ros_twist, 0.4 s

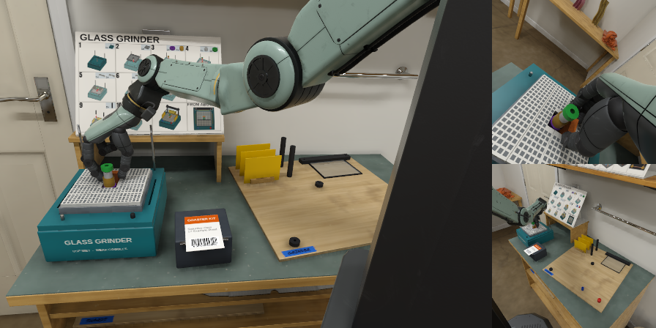R 178 697 140, 0 1 -100, -55 83 1, 25, tips 20 33 149, 31 77 150, 8 78 150, -13 51 68. Base. Camera -291 122 509, 81 38 -44, 44 -90 5

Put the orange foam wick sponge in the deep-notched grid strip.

twist: {linear: {x: 0.000, y: 0.000, z: 0.000}, angular: {x: 0.00, y: 0.00, z: 0.00}}
gripper: {position: 0.028}
thumb: {thumb_x: -0.001, thumb_y: -0.017, thumb_z: 0.002}
index: {index_x: 0.003, index_y: 0.008, index_z: 0.001}
middle: {middle_x: -0.001, middle_y: 0.012, middle_z: 0.003}
ring: {ring_x: 0.000, ring_y: 0.000, ring_z: 0.000}
cmd_vel: {linear: {x: 0.000, y: 0.000}, angular: {z: 0.000}}
